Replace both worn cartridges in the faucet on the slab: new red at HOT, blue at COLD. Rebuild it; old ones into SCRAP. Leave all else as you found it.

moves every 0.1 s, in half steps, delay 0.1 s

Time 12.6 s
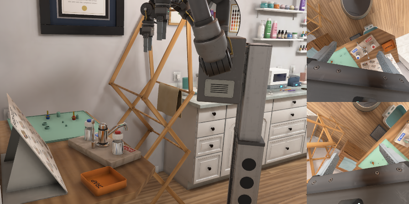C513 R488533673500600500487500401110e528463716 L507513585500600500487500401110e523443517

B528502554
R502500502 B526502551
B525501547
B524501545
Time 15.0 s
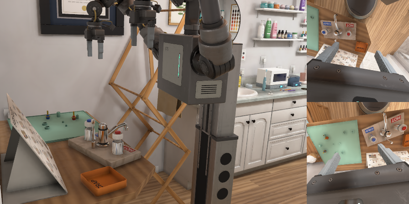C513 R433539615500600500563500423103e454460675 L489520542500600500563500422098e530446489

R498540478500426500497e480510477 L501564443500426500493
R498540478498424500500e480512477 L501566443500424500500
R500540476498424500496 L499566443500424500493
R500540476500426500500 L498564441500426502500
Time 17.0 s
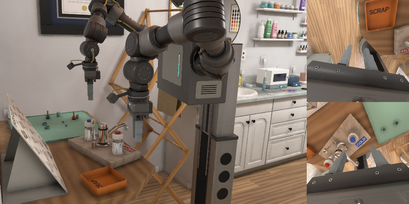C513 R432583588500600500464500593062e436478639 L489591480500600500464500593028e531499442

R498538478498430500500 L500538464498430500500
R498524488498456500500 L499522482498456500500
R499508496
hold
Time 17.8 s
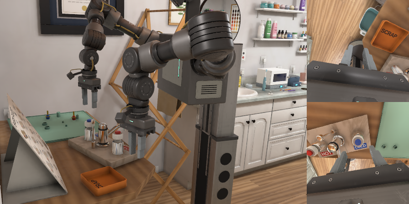C513 R432589585500600500430500571062e433484636 L489598474500600500430500572028e532504440

R500518500
R500536500
R500552500
R498562500e473562496
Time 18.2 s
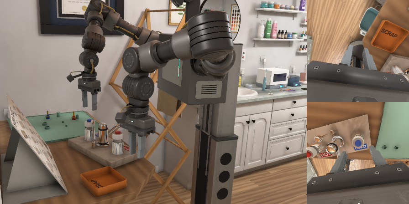C513 R432594584500600500430500572062e431489635 L489598474500600500430500572028e532503440

R498564500e475566494
R498562500e482556489
R498552500500500502500e488540488
R502542500
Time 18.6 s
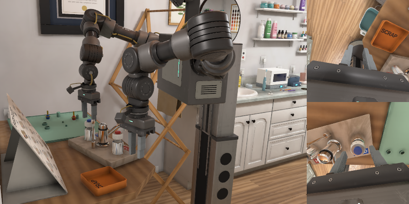C513 R431607585500600500430500572062e427501633 L489598474500600500430500572028e532503440

R502530500
R500522500
hold
hold
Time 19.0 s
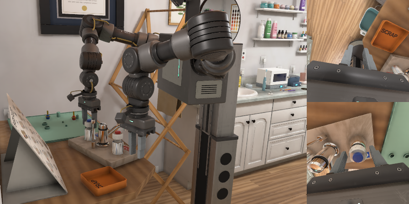C513 R431613584500600500430500572062e426505632 L489598474500600500430500572028e532503440

R500500500
R500500500500500500471
hold
hold
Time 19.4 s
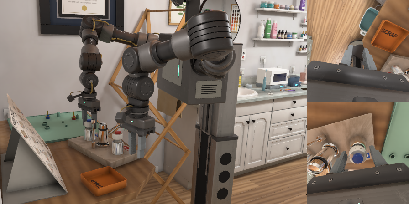C513 R431613584500600500430500572052e426505632 L489598474500600500430500572028e532503440

hold
hold
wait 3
R500486500
R500472502
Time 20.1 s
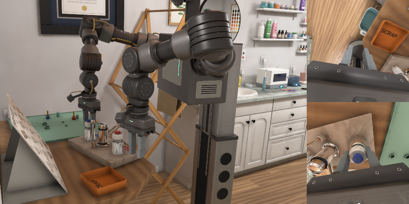C513 R431613584500600500430500572043e426504632 L489598474500600500430500572028e532503440

R500462510
R500462524
R500476549
R500496573e492502572
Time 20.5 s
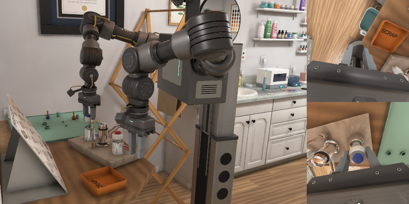C513 R431606588500600500430500572043e426499638 L489598474500600500430500572028e532503440

R497514590e487524589
R496522598e487540602
R496526600e492544607
R498528600e500546608 L500500500
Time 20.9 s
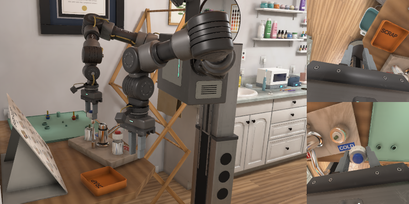C513 R430609607500600500430500572043e424505659 L489598474500600500430500572028e532503440

R500528599e508548608
R498528600
R499532593e521544600
R498540585e524550593
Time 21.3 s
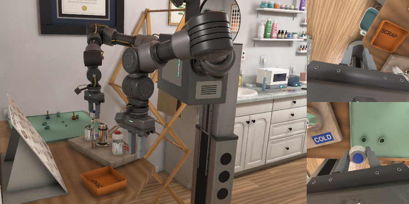C513 R430615627500600500430500572043e427515681 L489598474500600500430500572028e532503440

R500552561
R498560535
R498556512
R500546500
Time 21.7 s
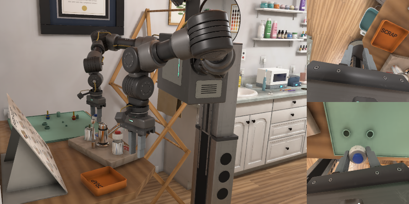C513 R430626639500600500430500572043e429525689 L489598474500600500430500572028e532503440

R502534498
R500522500
R500512502
hold
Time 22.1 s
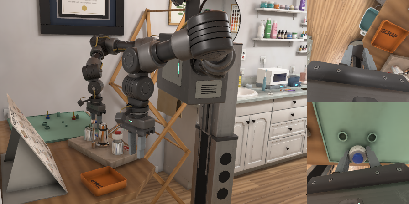C513 R430633638500600500430500572043e428529688 L489598474500600500430500572028e532503440

hold
R500500500500500500519
hold
hold
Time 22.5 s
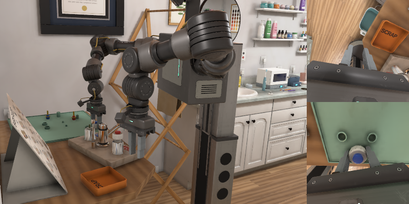C513 R430633638500600500430500572047e429529689 L489598474500600500430500572028e532503440

hold
R502496500
R502474500
R500450498
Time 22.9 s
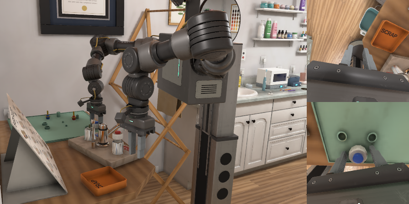C513 R430631638500600500430500572062e429528689 L489598474500600500430500572028e532503440

R500434488
R501430471e494448479
R503440443e483452448
R503454418500500500503e477464421
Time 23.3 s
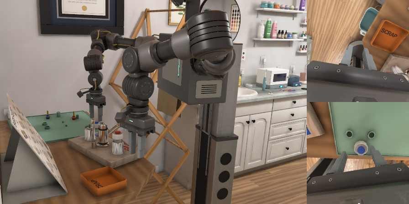C513 R430618633499600500430500572062e428518685 L489598474500600500430500572028e532503440

R502464402
R502470400
R504474402
R504474402
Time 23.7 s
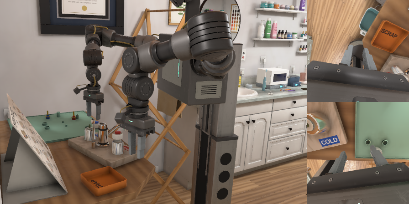C513 R430611612499600500430500572065e423513665 L489598474500600500430500572028e532503440

R502474404
R503476406e499482411
R502484416e503484420
R501494431500500500500
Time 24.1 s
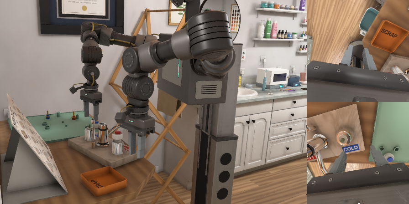C513 R431606594500600500430500572065e422511650 L489598474500600500430500572028e532503440

R502510449
R501520467
R499516484
hold
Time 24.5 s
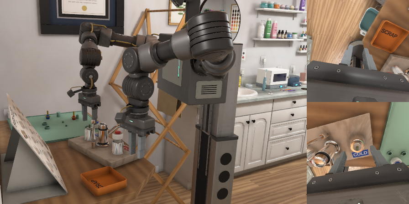C513 R431609584500600500430500572065e423512638 L489598474500600500430500572028e532503440

R500500500
hold
R500504502
R500520502
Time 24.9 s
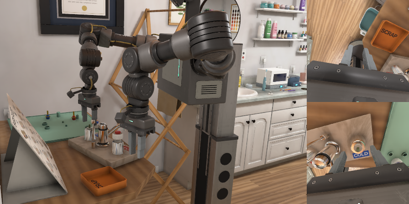C513 R431609584500600500430500572065e423513638 L489598474500600500430500572028e532503440

R500538502
R502546500
R500544500
R500536502
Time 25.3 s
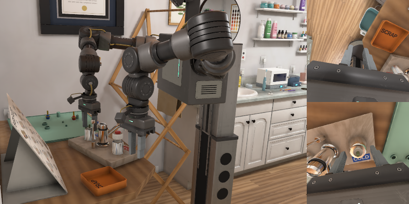C513 R431617584500600500430500572065e422517637 L489598474500600500430500572028e532503440

R500526502
R502514500
hold
hold
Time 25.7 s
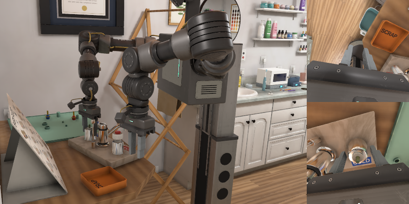C513 R431622584500600500430500572065e422522636 L489598474500600500430500572028e532503440

R500498500500500500472
hold
hold
hold
hold
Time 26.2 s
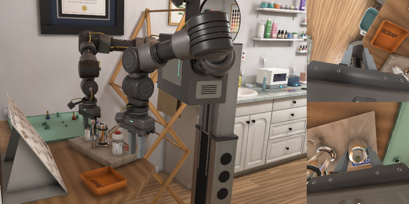C513 R431621584500600500430500572048e422522636 L489598474500600500430500572028e532503440

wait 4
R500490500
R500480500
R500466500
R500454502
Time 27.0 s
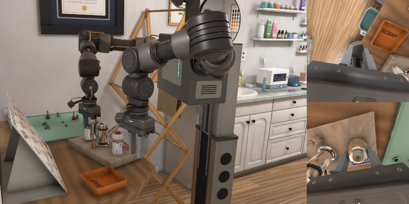C513 R431619584500600500430500572047e422519637 L489598474500600500430500572028e532503440

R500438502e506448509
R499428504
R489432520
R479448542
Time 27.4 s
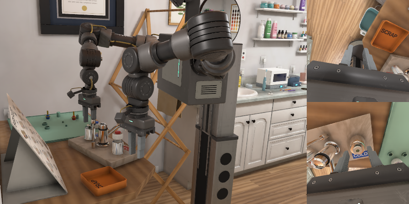C513 R431605585499600500430500572045e423508641 L489598474500600500430500572028e532504440

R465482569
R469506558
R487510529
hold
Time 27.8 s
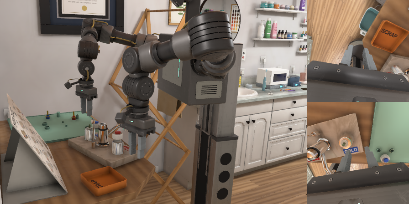C513 R425602596500600500430500572037e423507651 L489598474500600500430500572028e532504440

hold
R512502478500500500504
R520508460500500500526
R524514451
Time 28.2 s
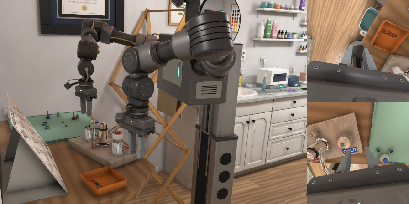C513 R426602595500600500430500572037e423508650 L489598474500600500430500572028e532504440

R525520453500500500527
R520526462
R512528476
R505518491
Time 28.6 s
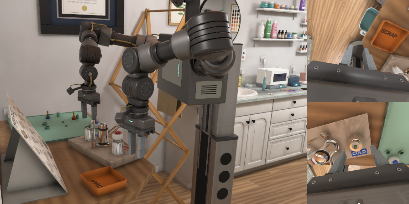C513 R431607584500600500430500572067e423512638 L489598474500600500430500572028e532504440

R502508500
hold
hold
R500518502
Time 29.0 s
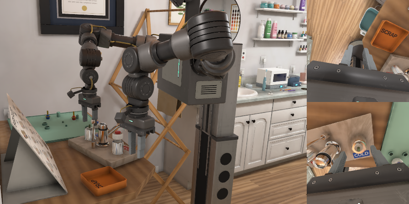C513 R432609584500600500430500572067e423513638 L489598474500600500430500572028e532504440

R498540502
R499550504
R499544504
R501534504
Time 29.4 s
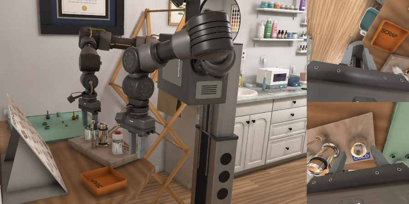C513 R431617585500600500430500572067e422520637 L489598474500600500430500572028e532504440

R502524502
R502512500
R500504500
hold
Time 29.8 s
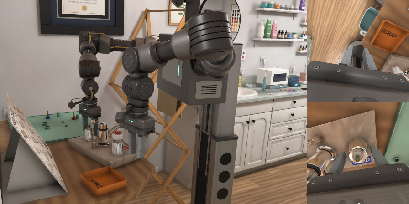C513 R432621585500600500430500572067e422522637 L489598474500600500430500572028e532504440

R500500502500500500471
hold
hold
hold
hold
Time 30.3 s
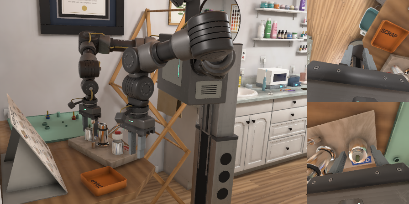C513 R432621585500600500430500572063e422522637 L489598474500600500430500572028e532504440

hold
R500500500
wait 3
R500490500
R500480500
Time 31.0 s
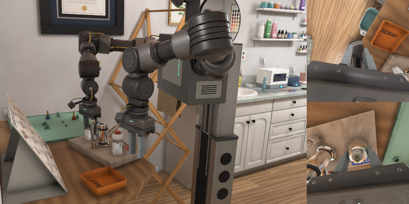C513 R432621585500600500430500572047e422522637 L489598474500600500430500572028e532504440

R500466500e502470502
R500454500e503460506
R500438500e505452507
R499428504e507448515
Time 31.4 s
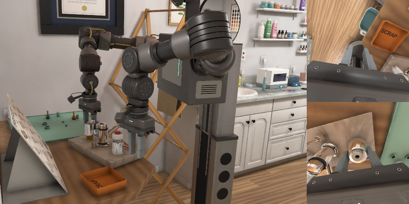C513 R432612585500600500430500572047e423515638 L489598474500600500430500572028e532504440

R489430520e507448529
R477446542
R465480567
R455512583
